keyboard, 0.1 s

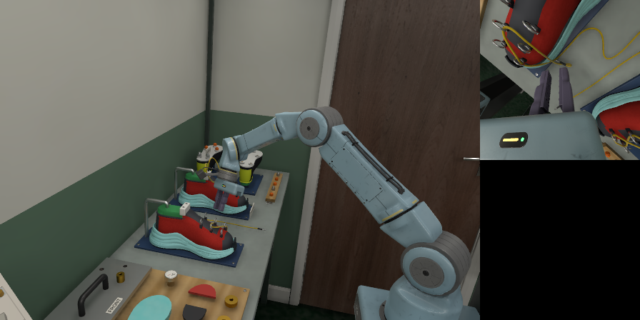R -39 516 1004, -23 91 -35, -67 12 74, 14. Camera 630, 2 33 94, 100 -7 0

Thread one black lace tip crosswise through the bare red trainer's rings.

> d2 f13 w2 k2 q6 j2
